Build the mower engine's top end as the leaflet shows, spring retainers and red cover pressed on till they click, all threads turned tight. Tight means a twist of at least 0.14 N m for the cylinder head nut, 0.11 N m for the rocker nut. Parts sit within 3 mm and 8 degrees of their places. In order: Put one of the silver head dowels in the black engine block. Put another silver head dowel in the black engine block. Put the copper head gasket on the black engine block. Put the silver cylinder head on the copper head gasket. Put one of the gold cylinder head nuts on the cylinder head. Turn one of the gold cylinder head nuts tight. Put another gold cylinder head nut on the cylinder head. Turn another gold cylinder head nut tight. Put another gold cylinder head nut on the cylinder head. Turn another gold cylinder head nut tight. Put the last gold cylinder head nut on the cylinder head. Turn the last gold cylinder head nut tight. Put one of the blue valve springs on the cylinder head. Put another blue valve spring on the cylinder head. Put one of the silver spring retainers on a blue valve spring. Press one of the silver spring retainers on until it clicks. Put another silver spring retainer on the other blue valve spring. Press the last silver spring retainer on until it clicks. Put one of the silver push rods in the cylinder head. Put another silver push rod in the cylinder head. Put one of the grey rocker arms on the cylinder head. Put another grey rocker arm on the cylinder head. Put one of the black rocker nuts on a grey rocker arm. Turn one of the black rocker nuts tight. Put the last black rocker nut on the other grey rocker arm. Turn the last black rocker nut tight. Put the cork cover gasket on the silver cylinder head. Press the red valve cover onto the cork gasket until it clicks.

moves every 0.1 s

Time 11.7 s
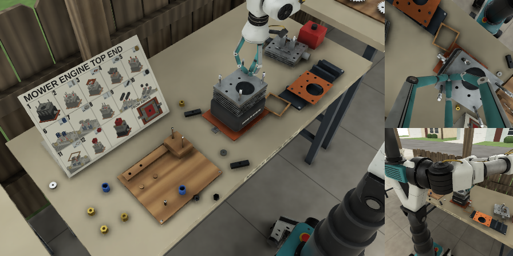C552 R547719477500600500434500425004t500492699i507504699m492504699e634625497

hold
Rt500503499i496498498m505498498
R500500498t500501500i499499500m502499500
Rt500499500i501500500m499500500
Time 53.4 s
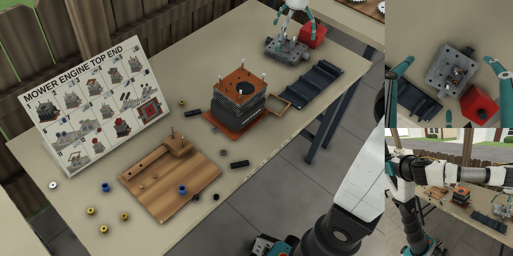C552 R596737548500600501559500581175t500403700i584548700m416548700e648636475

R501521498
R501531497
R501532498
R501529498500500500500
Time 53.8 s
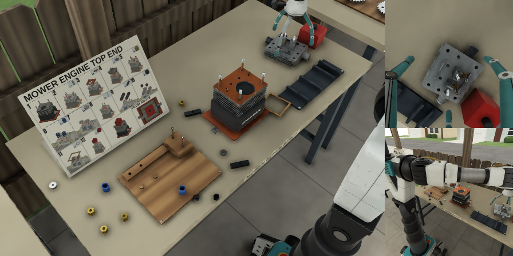C552 R596745548500600500559500581175t500403700i584548700m416548700e646639476

R501526498
R500523498
R500521498
R500515498
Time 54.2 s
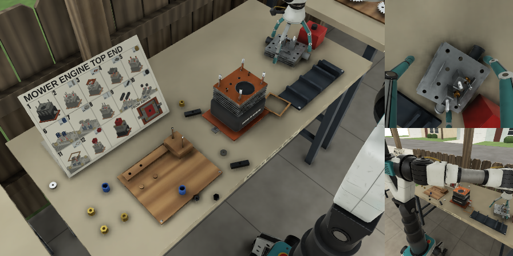C552 R596753548500600500559500581175t500403700i584548700m416548700e643642476

hold
hold
hold
hold
Rt500506500i495497500m505497500
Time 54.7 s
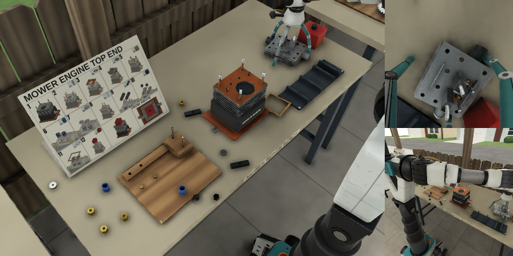C552 R596756548500600500559500581175t500403700i584548700m416548700e642643476

Rt500512500i490494500m510494500
Rm510494500
Rt500511499i492495499m510495499
Rt500511500i501500500m499501500
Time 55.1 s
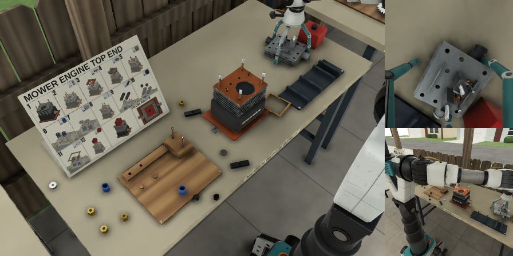C552 R596756548500600500559500581158t500417700i575543699m425543699e642643476

Rt500511500
Rt500512500
Rt500511500
Rt500511500
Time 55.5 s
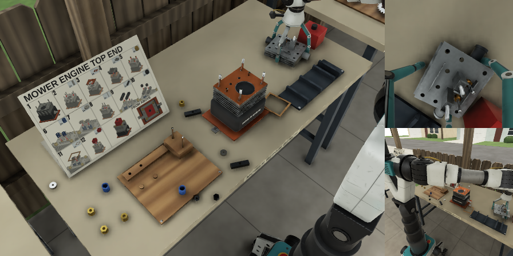C552 R596756548500600500559500581150t500432700i576544700m423544699e642643476

Rt500512500
Rt500512500
Rt500500499m501499500
Rt500516499i477486504m524486504
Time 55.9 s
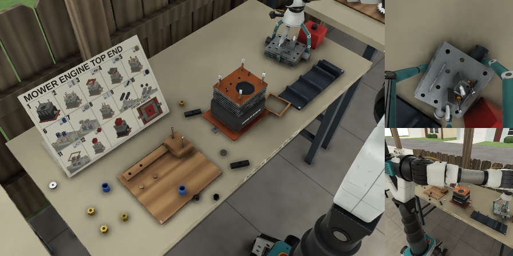C552 R596756547500600500559500581145t500441699i576545700m423545699e642643476

Rt500534496i453472504m548472504
Rt500549491i436462498m565462498
hold
R501497498m563463498
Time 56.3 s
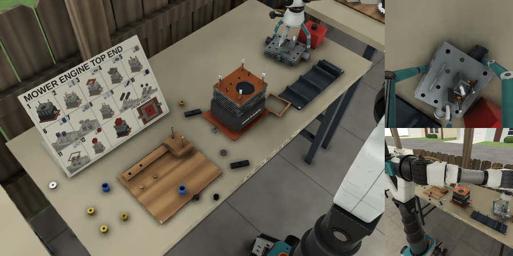C552 R596756547500600500559500581138t500443698i573543700m427543700e642643476

R501494499t500545492i438462498e496498501
R501490499
R501485499
R501479499
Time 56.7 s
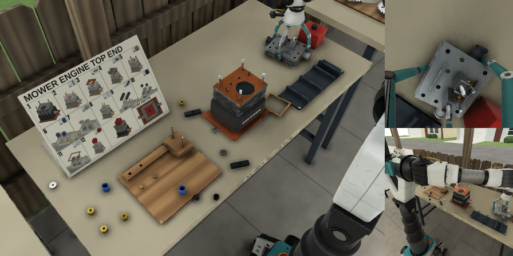C552 R596755548500600500559500581138t500443698i573543700m427543700e642642476

R500475498
R499476497
R499477497m562461498
hold
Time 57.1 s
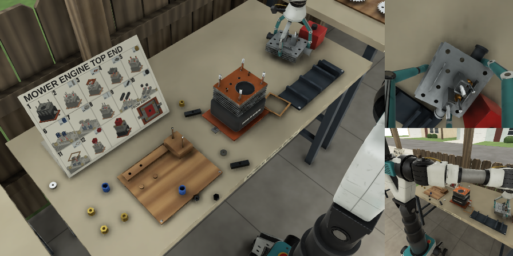C552 R596750548500600500559500581138t500443698i573543700m427543700e644640476

hold
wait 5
R500493497i439462498m561461498
R500492497
hold
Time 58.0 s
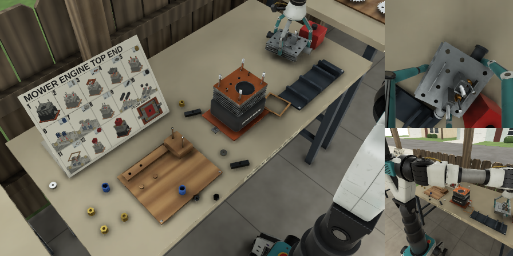C552 R596749548500600500559500581138t500443698i573543700m427543700e645640476

hold
hold
hold
R496489492501492499500
R492484487501484499500i440461498m560461498
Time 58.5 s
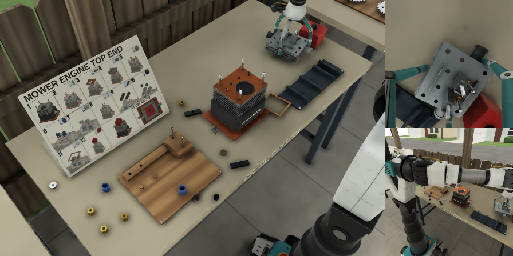C552 R596748547500600500556500583138t500443698i573543700m427543700e645639476

R488480482501476500500
R488477481501473500500
R487477480501471500500
R487477480500471500500e504493499
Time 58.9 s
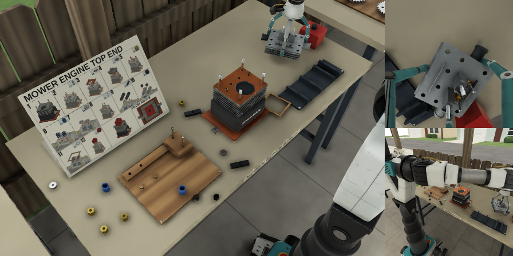C552 R592743542500600500530500595138t500443698i573543700m427543700e649638475

R486477479500471500500e504493499
R487477479500471499500e503493499
R487477479501471499500e504495499
R487477480501471500500e502495500
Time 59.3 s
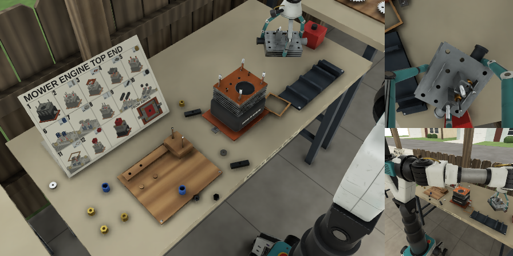C552 R588738536500600500500500600138t500443698i573543700m427543700e651636474

R486477480500471500500t500546493i441461498m559460498
R487477480500471500500
R487477480500471500500
R486477480500471500500
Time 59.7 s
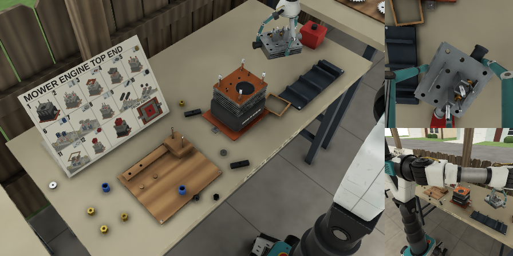C552 R584733531500600500469500595138t500443698i573543700m427543700e652634474

R487476480500471500500
R486477479500471500500
R486477479501471500500
R486477479501471500500
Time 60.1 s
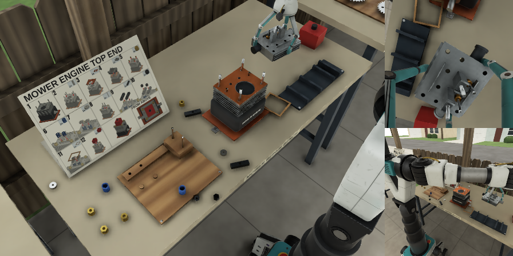C552 R579728525501600500441500581138t500443698i573543700m427543700e653634473

R487477480500471500500i442460498m558460498
R487477480500471500500
R486477480500471500500
R486477480500471500500e500494501
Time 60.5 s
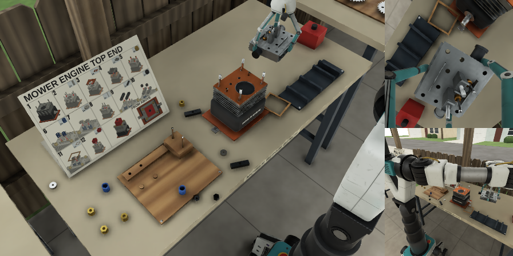C552 R575723519501600500419501558138t500443698i573543700m427542700e654633473

R486477480500471501500e498495501
R487477480500471501500e498495500
R487477479500471500500e498495500
R487477479500471500500e497495501
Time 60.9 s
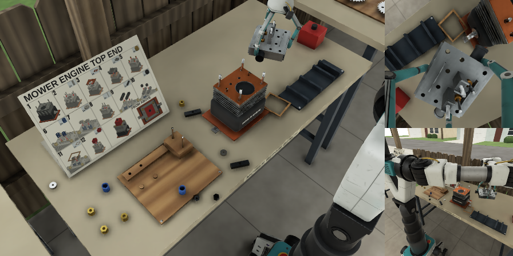C552 R571718514501600500405501530138t500443698i573543700m427543700e653631473

R486477479500471500500e497496501
R487477480500471500500e498495500
R487478480500471501500e496494501
R487478480500471501500i443460498m557459498
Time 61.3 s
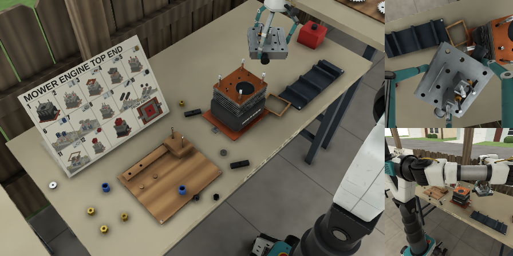C552 R567713508501600500400501499138t500443698i573543700m427543700e652630474

R487478480500471501500
R487479480500471501500
R486479480500471501500
R486480480499471501500
